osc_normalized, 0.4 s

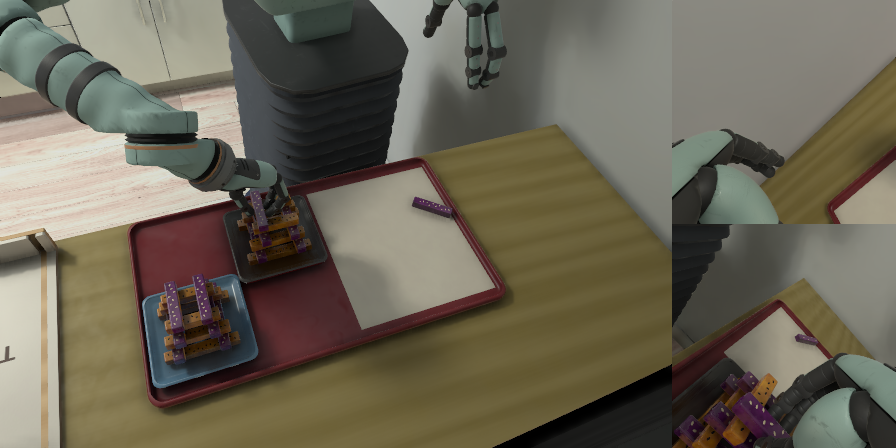R 428 -274 946, 0 0 -100, 10 100 0, 13, tips 13 26 105, 18 51 106, 4 51 105. L 489 -51 1186, 0 0 -100, -100 0 0, 81, tips 13 10 103, 18 -89 104, 3 -89 105. Camera 858 -378 1497, -53 28 -80, 42 91 5

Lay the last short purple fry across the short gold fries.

[0.000, 0.004, 0.065, 0.000, 0.000, 0.000, 0.24, -0.002, -0.055, 0.001, 0.000, 0.055, 0.000, 0.000, 0.056, -0.001, 0.000, 0.000, 0.000, 0.000, 0.000, 0.000, -1.00, 0.000, 0.000, 0.000, 0.000, 0.000, 0.000, 0.000, 0.000, 0.000]
